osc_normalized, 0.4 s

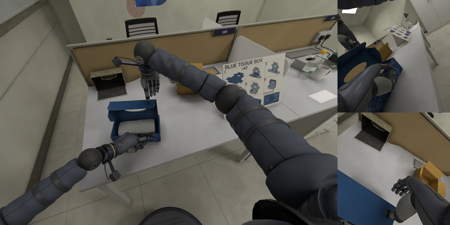R 609 -26 195, -31 4 -95, 94 -13 -32, 49, tips 15 14 124, 21 78 125, 4 79 126, -12 79 122, -28 81 109. L 453 50 27, 23 -34 -91, -51 76 -40, 0, tips 33 -78 94, 29 -110 122, 5 -40 64, -10 -38 59, -22 -37 54. Base. Head -12 48. Camera 127 -17 608, 65 -14 -74, -21 -98 0

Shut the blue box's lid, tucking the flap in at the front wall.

[-0.150, 0.020, -0.069, -0.003, -0.027, 0.000, 0.01, 0.001, 0.006, 0.006, 0.000, 0.000, 0.000, 0.000, 0.000, 0.000, 0.000, 0.000, 0.000, 0.000, 0.000, 0.000, 0.000, 0.000, 0.000, 0.000, 0.000, 0.000, 1.00, 0.000, 0.000, 0.000, 0.000, 0.000, 0.000, 0.000, 0.000, 0.000, 0.000, 0.000, 0.000, 0.000, 0.000, 0.000, 0.000, 0.000, 0.000, 0.000, 0.000]
